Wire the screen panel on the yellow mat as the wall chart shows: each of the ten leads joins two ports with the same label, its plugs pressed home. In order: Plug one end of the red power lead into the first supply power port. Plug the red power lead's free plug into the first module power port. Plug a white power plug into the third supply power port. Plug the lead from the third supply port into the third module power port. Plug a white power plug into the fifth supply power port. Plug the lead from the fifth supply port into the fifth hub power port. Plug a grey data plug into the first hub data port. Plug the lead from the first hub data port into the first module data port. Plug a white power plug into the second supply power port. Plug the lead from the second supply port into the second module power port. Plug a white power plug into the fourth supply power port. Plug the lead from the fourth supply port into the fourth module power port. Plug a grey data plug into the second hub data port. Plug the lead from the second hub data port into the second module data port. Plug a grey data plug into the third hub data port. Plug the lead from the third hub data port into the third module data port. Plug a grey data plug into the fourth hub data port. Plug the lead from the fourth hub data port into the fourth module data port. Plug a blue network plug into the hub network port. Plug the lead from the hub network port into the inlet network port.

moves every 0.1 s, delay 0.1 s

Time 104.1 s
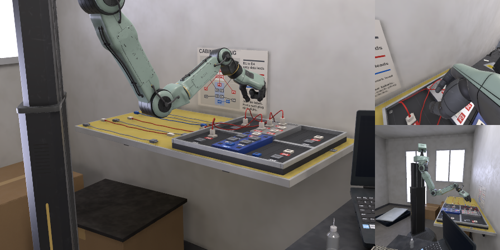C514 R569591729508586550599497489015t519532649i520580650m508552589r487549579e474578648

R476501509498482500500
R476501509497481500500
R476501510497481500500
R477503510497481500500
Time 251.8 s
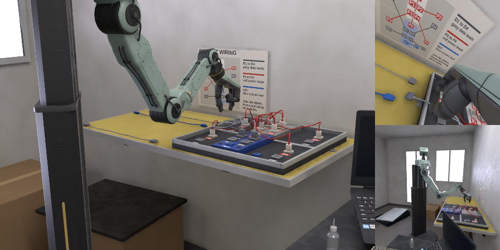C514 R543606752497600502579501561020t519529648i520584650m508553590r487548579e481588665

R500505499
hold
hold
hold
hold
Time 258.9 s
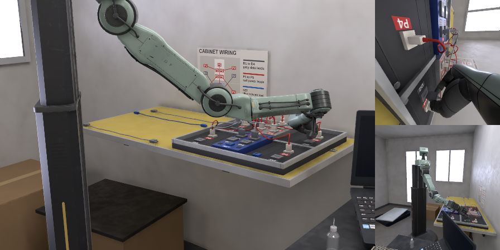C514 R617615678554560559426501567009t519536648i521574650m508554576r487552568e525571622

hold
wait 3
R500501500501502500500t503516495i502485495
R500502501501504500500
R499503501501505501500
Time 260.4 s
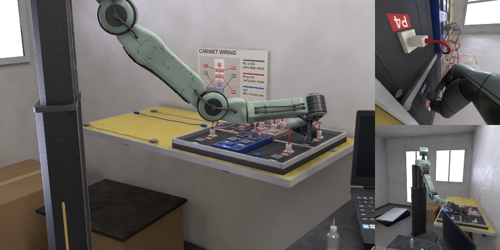C514 R617617678558560555432499573009t520536648i521574650m508554576r487552568e522575622

hold
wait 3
R500501500
R500499500
R500498500
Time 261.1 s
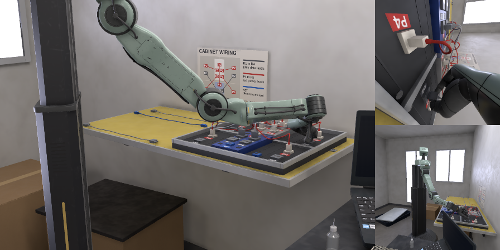C514 R617617678558560555432497574009t519536648i521574650m508554576r487552568e522575622

R500497500
R500496500
R500496500
R499498500499502499500
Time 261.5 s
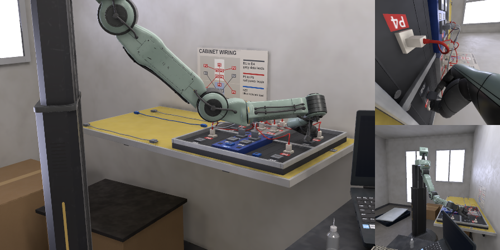C514 R617616678558560555432497573009t520536648i521574650m508554576r487552568e522575622

R498500500497504497500
R498501501498504498500
R499500500
hold
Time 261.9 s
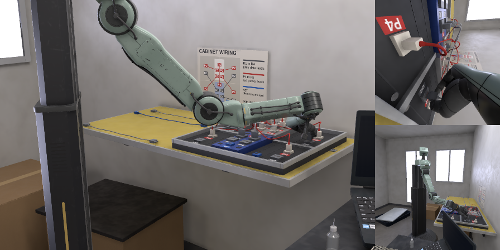C514 R617616678561560551435501576009t520536648i521574650m508554576r487552568e518578622

hold
hold
hold
R500500500500499499500
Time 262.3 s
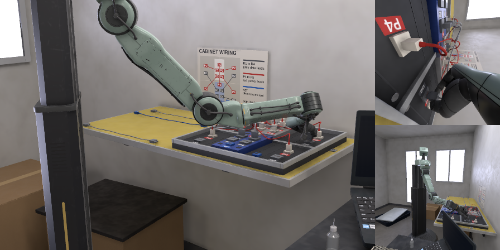C514 R617616678562560551436501577009t520536648i521574650m508554576r487552568e518579622

R500501500501499499500
R500502500
R500502500
R500502500
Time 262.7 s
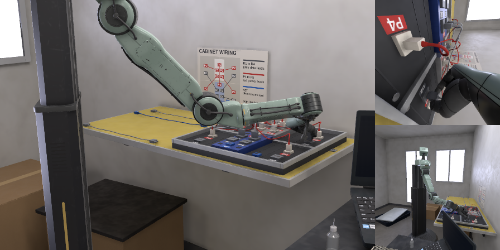C514 R617616678562559552435501576009t520536648i521574650m508554576r487552568e518578622

R500502500
R501503500501501501500
R501503500
hold
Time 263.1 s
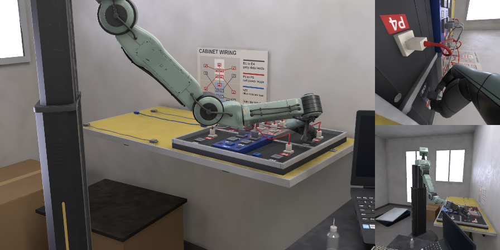C514 R617617678562559552436500576007t520538647i521573649m508554576r487552568e518578622

R500502500500500501500
hold
hold
hold
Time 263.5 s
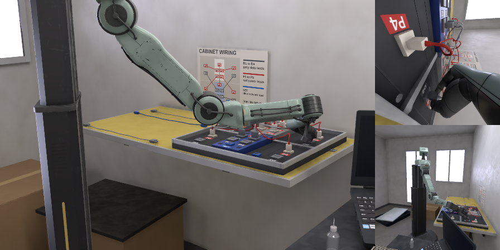C514 R617617678561559552436499577006t519538647i521573649m508554576r487552568e519578622

hold
hold
hold
hold
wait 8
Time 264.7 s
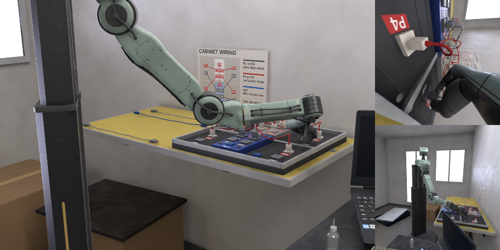C514 R617618678561559552436499577006t519538647i521573649m508554576r487552568e519578622

hold
hold
hold
hold
hold
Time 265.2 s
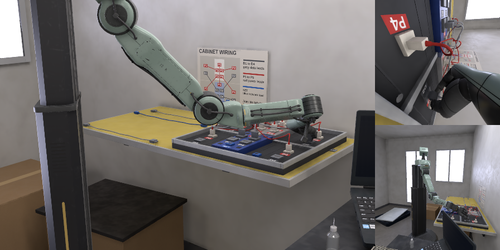C514 R617618678561559552436499577006t519538647i521573649m508554576r487552568e519578622

hold
R499499502497501500500t505525491i504476491m500500501r500499501
R499498503494502500500t507536485i507466484
Rt507537484i507465483
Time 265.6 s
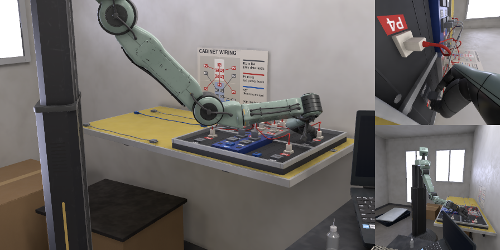C514 R617617678562561550436501577007t519538647i521573649m508554576r487551568e518578622

Rr500500499
R500501501m500500499
R501503501i507464483
R502505501502502503500
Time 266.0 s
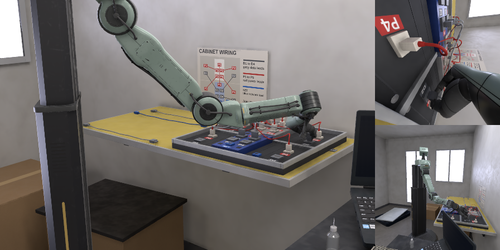C514 R617617678562562548437503578007t519538647i521573649m508554576r487551567e518579623

R503508500504503505500
R503510500503502504500
R502512500
R501512500
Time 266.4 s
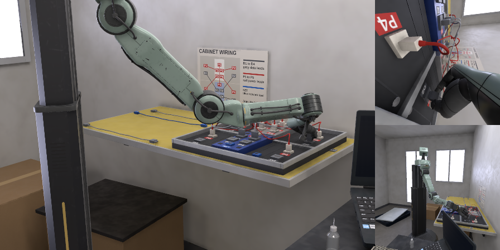C514 R618618678561562549439497579007t518538647i521574649m508554575r487551567e519577622

Rt506537485i507462482
hold
hold
R500509500497499499500
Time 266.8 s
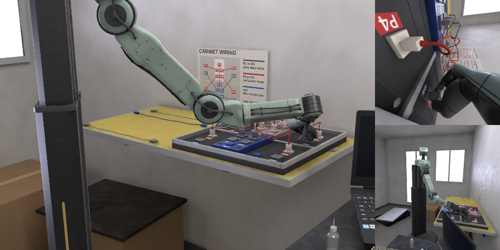C514 R618618678561562550439496579007t516537647i521574650m508554575r487551567e519577622

R499507500495498497500
R499506500495498496500
R500505500497499497500
hold
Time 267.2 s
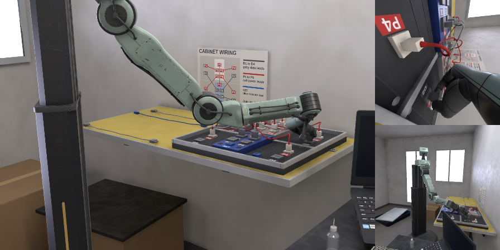C514 R617618679562562548437503577007t513538647i522574650m508554575r487551567e518578623

R502503499499500499500t511536485
hold
hold
R502502500
R501500500
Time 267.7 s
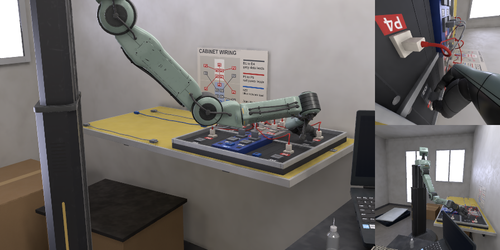C514 R617618679562561548436504577007t514538647i522574650m508554575r487551567e518579623

R501499500t512536484
R501497500
R501496500
R500495500
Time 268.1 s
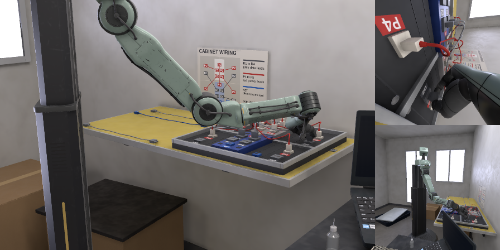C514 R617618679562562548436504577007t515538647i523574650m508554575r487551567e517579623

R500496500503501501500
R499500499505503502500
R500501498506503502500
R500501498507503502500
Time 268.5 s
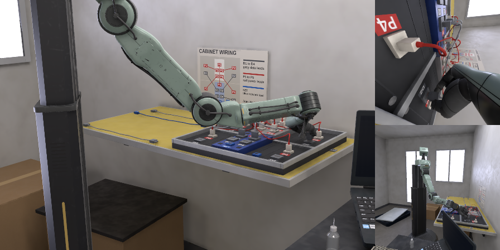C514 R617617679562561549437501578007t517538647i523574650m508554575r487551567e517579623

R501501498507503501500
R500501499506503501500
R500500499506503502500
R500500499506502502500
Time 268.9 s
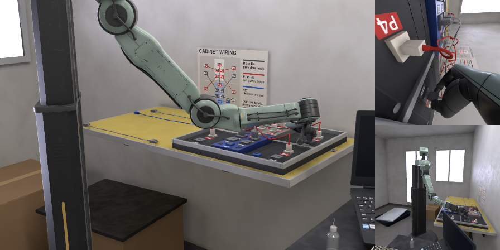C514 R617617678563557552442491581007t517538647i523574650m508554575r487551567e516581621

R500501499504501501500
hold
hold
hold
